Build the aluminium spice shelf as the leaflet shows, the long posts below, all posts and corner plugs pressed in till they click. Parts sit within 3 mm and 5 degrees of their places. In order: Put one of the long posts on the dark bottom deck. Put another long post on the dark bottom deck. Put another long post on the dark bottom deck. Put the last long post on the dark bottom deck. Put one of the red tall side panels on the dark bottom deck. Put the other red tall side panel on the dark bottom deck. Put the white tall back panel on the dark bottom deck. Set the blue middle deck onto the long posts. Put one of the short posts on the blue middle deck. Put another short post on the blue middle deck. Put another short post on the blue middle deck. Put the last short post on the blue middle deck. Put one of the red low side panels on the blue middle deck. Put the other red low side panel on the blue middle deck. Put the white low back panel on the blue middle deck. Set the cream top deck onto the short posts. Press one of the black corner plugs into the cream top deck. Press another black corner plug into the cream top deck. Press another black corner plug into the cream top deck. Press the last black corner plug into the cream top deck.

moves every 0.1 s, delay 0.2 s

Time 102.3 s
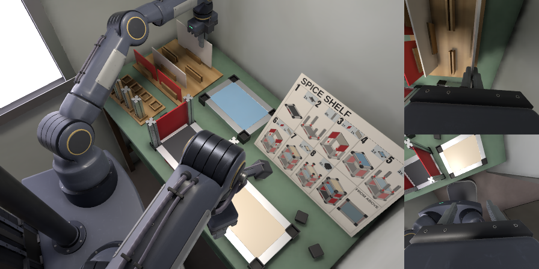C558 R504652296500600500540500408070e463598230 L501709484500600500573500569004e447643427

L506479453500501500500
L507481447
L507482446500501500500
L507482446500501500500
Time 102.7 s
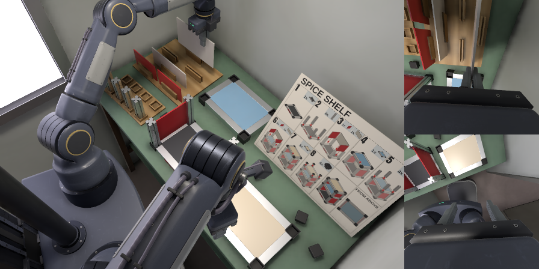C558 R504652296500600500540500408070e463598230 L503699468500600500573500568004e441626420

L507482446
L507482447500501500500e493480483
L508482445e494483484
L507482446499501501500
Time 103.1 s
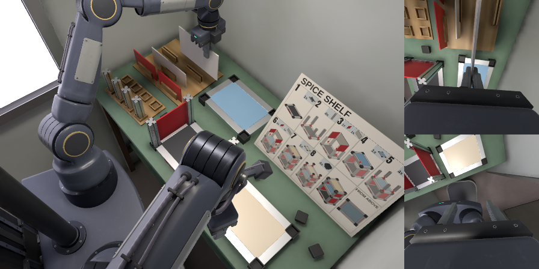C558 R504652296500600500540500408070e463598230 L507691442500600501574499567004e436615411

L507482446499501501500
L507482446500502500500
L507482447
L508482446
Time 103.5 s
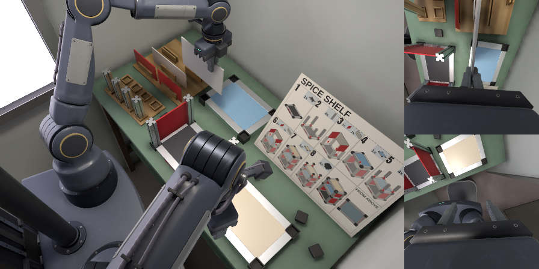C558 R504652296500600500540500408070e463598230 L509685423500600500575500566004e435608404

L508482446
L507486447500501500500
L506489448e507497491
L506495452500501500500
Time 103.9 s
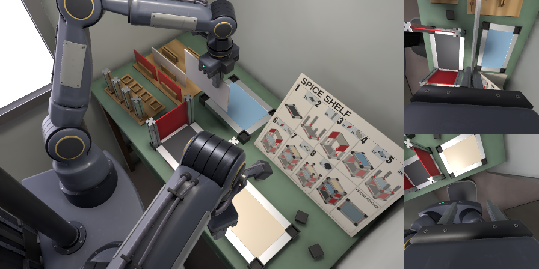C558 R504652296500600500540500408070e463598230 L513678400500600500576500565004e436604397

L505502464500501500500
L502507477
L500506490
L499504497
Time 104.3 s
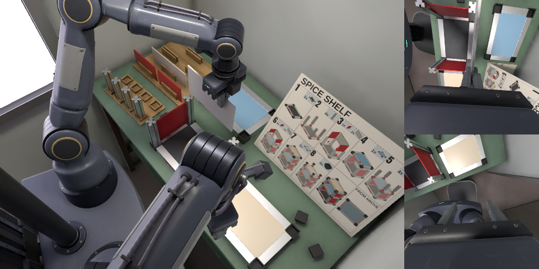C558 R504652296500600500540500408070e463598230 L515677382500600501577500564004e439604394

L499501500
hold
hold
hold
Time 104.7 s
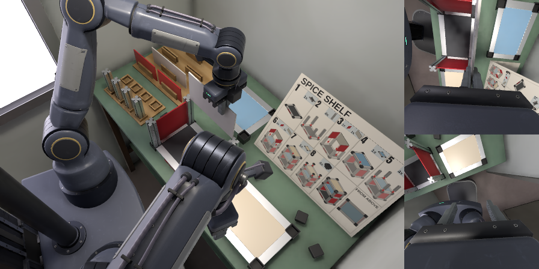C558 R504652296500600500540500408070e463598230 L515679381500600500577500564004e440604394

hold
L499499501
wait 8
L498501500
L498504499
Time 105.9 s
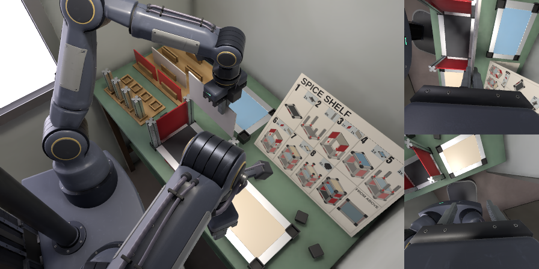C558 R504652296500600500540500408070e463598230 L515679381500600500577500564004e440604395

L498505500
L498504500
L498504500
L499505499
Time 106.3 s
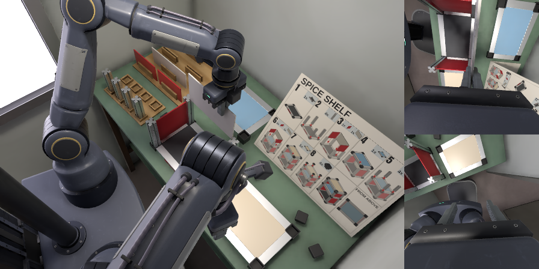C558 R504652296500600500540500408070e463598230 L515681381500600500577500564004e440604395

hold
L499501500
hold
hold
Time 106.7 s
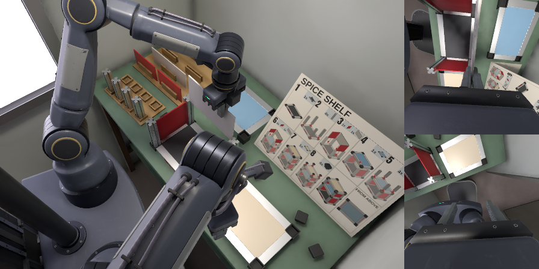C558 R504652296500600500540500408070e463598230 L515683381500600500577500564004e440605395

L499506500
L499515500
L499525500
L499531500
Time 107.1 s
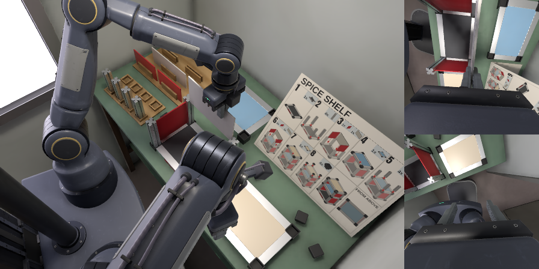C558 R504652296500600500540500408070e463598230 L515686381500600500577500564004e441605395

L499535500
L499535500
L499534499e514511507
L499532500
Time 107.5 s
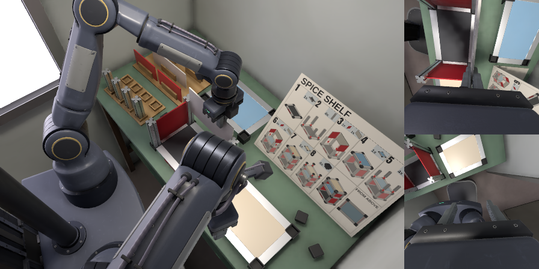C558 R504652296500600500540500408070e463598230 L515702381500600500577500564004e446608397

L498528500
L498521500
L499512500
L499507499
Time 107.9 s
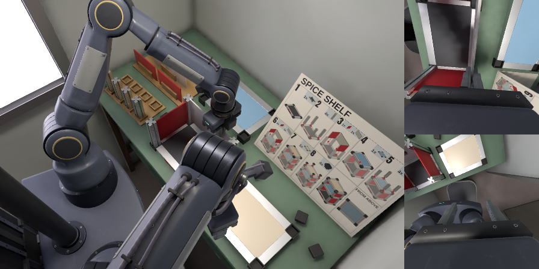C558 R504652296500600500540500408070e463598230 L515713381500600500577500564004e451612399

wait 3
R499499500500500500460 L499500500500500500512
R499499499500500500460
R499500499500500500460
hold
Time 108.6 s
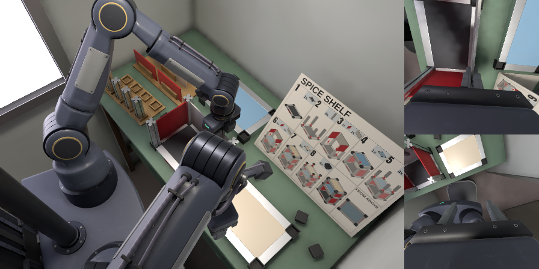C558 R504652296500600500540500408070e463598230 L515714381500600500577500564004e452613399

R499499500500500499460
R499499500
hold
hold
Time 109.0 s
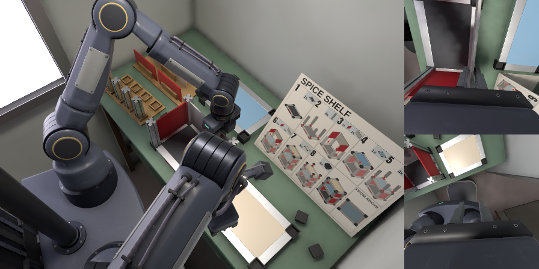C558 R504652296500600500540500408030e463598229 L515715381500600500577500564016e452613399

hold
hold
R500501503500498500500 L500496500
R501503508500496500500 L499490500
R503508516500492500500 L499482501500501500500
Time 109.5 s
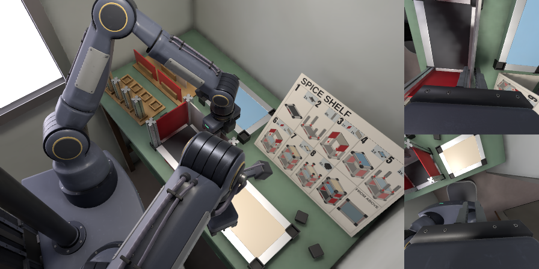C558 R504652296500600500541500409016e463598230 L515714381500600500577500564016e452613399

R506513524501487500500 L499473503500502500500
R509516531500483500500 L501471508500505500500
R509517534500481500500 L502475515501509501500
R510518535500481500500 L503484523501512501500
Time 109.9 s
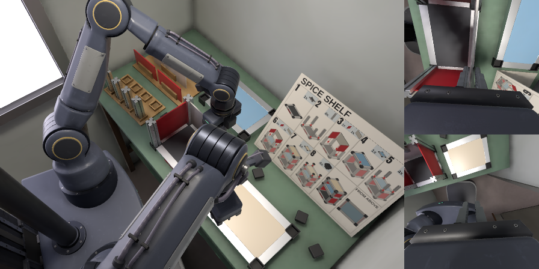C558 R507657304500600500554500416016e464594241 L515706382500600500578500563016e447610398

R510518535501481500500 L503492528501515501500
R510518534501481499500 L503501530502516501500e501510513
R510518535501480499500 L504506531502517501500
R509518535500480500500 L504509532502517501500
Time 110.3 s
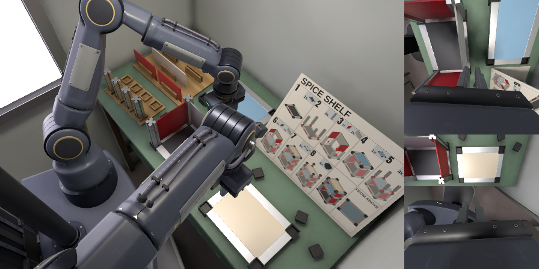C558 R512665321500600500577500436016e466591259 L517701393499600502590500544016e446611402

R509517534500481500500 L504510531502517500500
R510518535501481500500 L504510531502517500500
R510518534501481500500e511508537 L504510530502517500500
R510518534501481499500 L504510530502517500500
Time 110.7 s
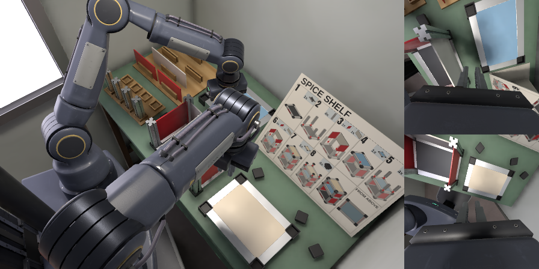C558 R516672334500600499591500458016e472593276 L519704405499600505597500523016e447616407

R509518535501481499500 L504510531502517500500
R510518534500481500500 L505509531503517500500
R511518534500481500500 L505509530503517500500
R510517533501481500500 L505510530502516500500
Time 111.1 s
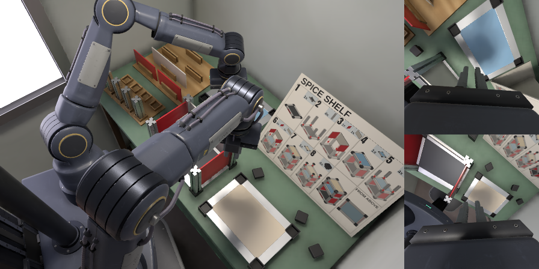C558 R521680349500600500599500485016e478598291 L521709419500600507600500498016e448621411

R509517533501481499500 L505510530502516499500
R510518534501481499500 L505509530502517499500e501518514
R510518534500481500500 L504509530502517499500
R510518533500482500500 L504509530502517499500
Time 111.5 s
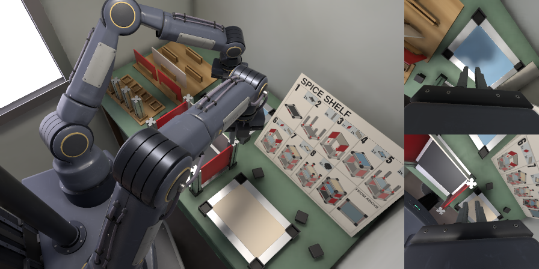C558 R525688364500600500599500514016e485606303 L524714432503599510596500474016e449628417

R510519533501482500500 L505509529502517499500
R510524532501482500500 L505510529502517499500
R509531528501484499500 L505510529502516499500
R507539524501486499500 L505509529502516499500
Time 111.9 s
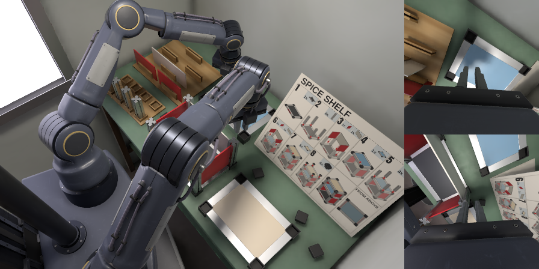C558 R531698380499600499590501543016e491619316 L526719447507599511585500448016e450635421

R506545520501488500500 L505509529502517498500
R505545516500491500500 L505508526502515498500
R504540513500493500500 L504507522502513499500
R502529509501494499500 L503504516501510499500
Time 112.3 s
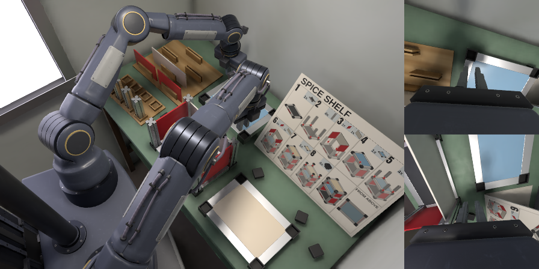C558 R534714389499600500582501557016e496634325 L528722458511599511572500431016e451644425

R501515504 L501502509501506499500
R500506501 L500500504
hold
hold
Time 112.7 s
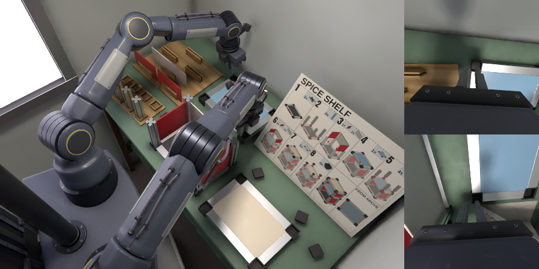C558 R534725393500600500578500563016e497641328 L530725464513599511563500422016e452648426

hold
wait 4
R499499498 L500498497
hold
hold
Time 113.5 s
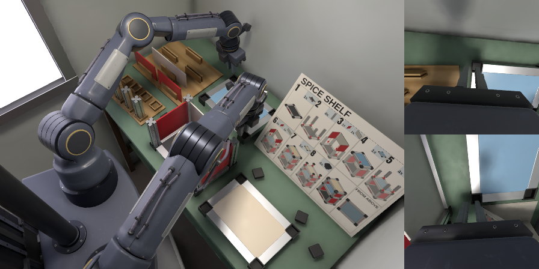C558 R535725393500600500578500563016e497641328 L530725465513598511563500422016e452648426

hold
R500504499 L499504498
R499509498 L499510498
R499515498 L499515498
R499517498 L500516498
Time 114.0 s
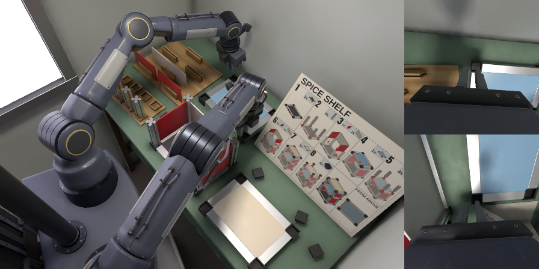C558 R535726393500600500578500563016e498642328 L530726464513598511563500422016e453648426

R499516498 L500515498
R499512498 L500512498e502512503
R499509499 L499509498
R500506499 L499506498
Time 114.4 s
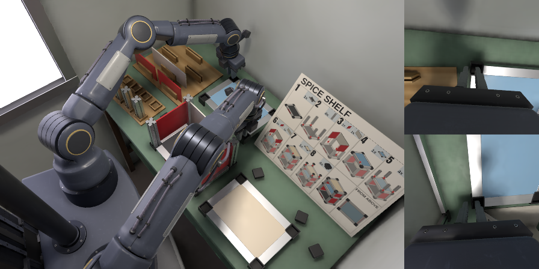C558 R534733392500600500578500563016e498645329 L530733464513598511563500422016e453652427

R500503499 L500502499
L500500499
hold
hold
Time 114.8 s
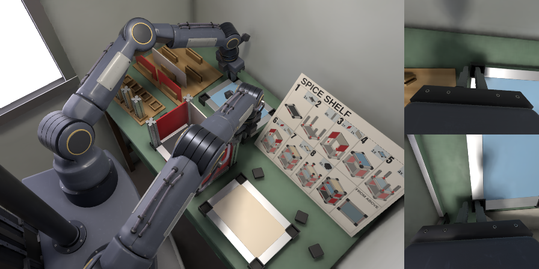C558 R534736392500600500578500563016e498646329 L530735464513598511563500422016e453653427

R499499498500499500484 L499498498500500500485
hold
L499499499
hold
hold
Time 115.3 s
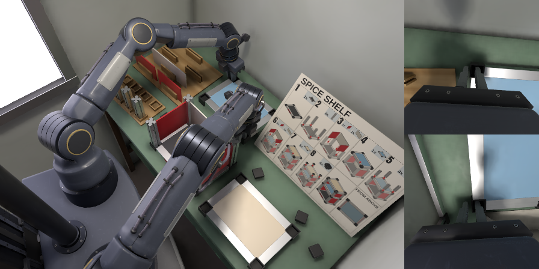C558 R534736392500600500577500563004e499646329 L530735464513599511563500422005e453653427

hold
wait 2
R499495499 L499495498
R498490498 L499490498
R495477496 L496477496
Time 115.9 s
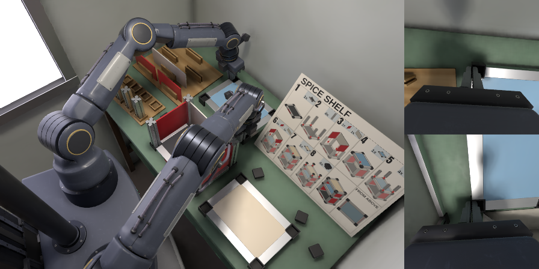C558 R534736392500600500578500563003e498646329 L530735464513599511563500422003e453653427

R491467494 L492466493
R487456491e489468490 L487455491
R485450489e487466487 L485451489
R484448488e487467485 L484448488
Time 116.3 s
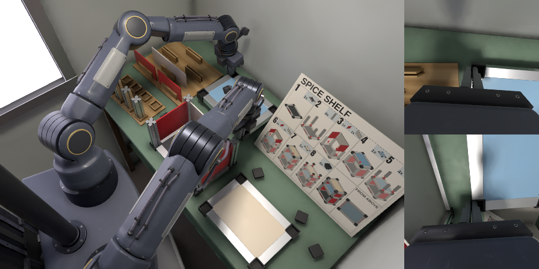C558 R531723390500600500578500563003e496636326 L527723462513599511563500422003e448644426

R484449488e489469483 L484449487
R483451486e489470482 L483451486
R482455483e488471480 L481455483500499500500
R478465477500499501500e487470476 L477465476
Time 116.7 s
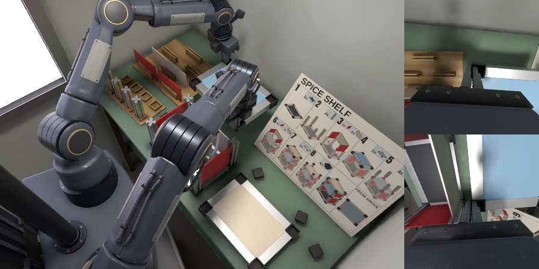C558 R525702385501600500578500563003e490621318 L520702457513599511563500422003e439630423

R475475468e486468470 L473475468
R475487460 L473488459500499500500
R478495454500499500500 L477495454
R484499451 L483499451
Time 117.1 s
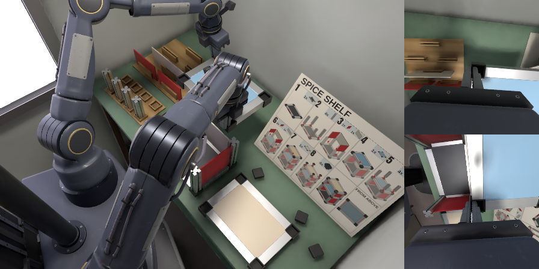C558 R515691373500600500577500564003e483607305 L509691444513599511564500423003e427617417

R489500450500499501500 L488499450
R494500455 L492499455500499500500
R497500464 L496500463e496493492
R498500477 L498500477
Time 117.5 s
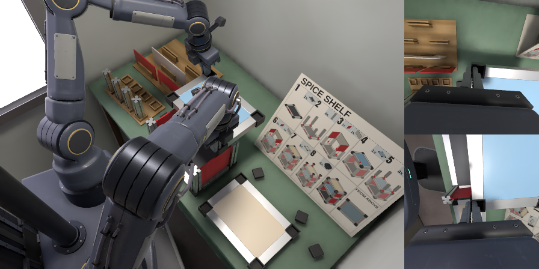C558 R509692353500600500576500564003e480598289 L503691425513599511565500424003e422608409

R499499488 L499500488
hold
R500499498
hold
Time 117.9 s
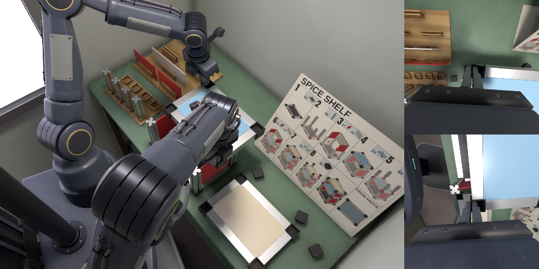C558 R509692347500600500576500565003e479597284 L503692418513599511565500424003e421608408

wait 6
R494500497 L494499497
R487501496 L487500496
R479501494 L479500494
R473502493 L474501493
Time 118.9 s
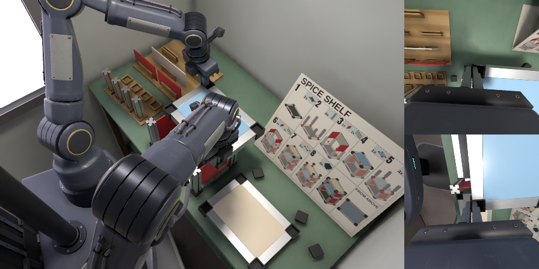C558 R508692347500600500576500564003e478596283 L501692418513599511565500424003e419607407

R471502492 L472502492
R473503492 L474503493
R480505494 L481505494
R488508496 L488508496
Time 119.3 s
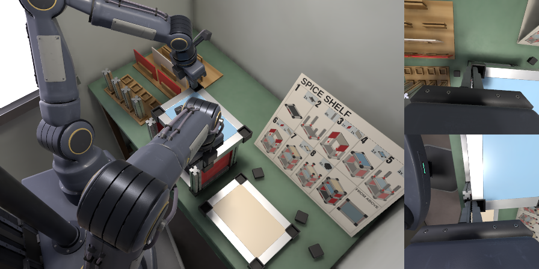C558 R497694344500600500577500564003e474594280 L491693415513598511564500424003e411602401

R494510498 L495510498
R498510499 L499509499
R499507499e498501506 L500506499
R499505499 L499504499
